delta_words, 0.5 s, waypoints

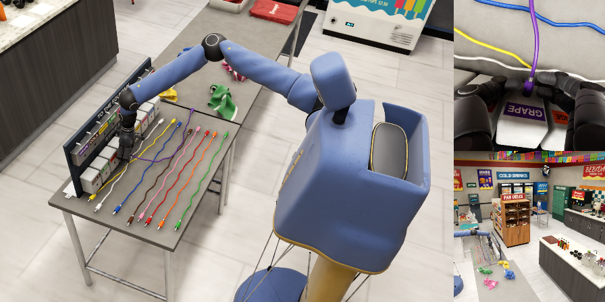R -367 1493 1427, -10 99 2, -17 0 -98, 25, tips 0 -24 159, 15 23 160, -15 23 160. Base. Camera 1547, 5 71 71, 100 -8 0

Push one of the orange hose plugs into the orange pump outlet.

R right 5 up 9 near 1 tipright 1 open 1t500500500i500500500m500500500 B499500500
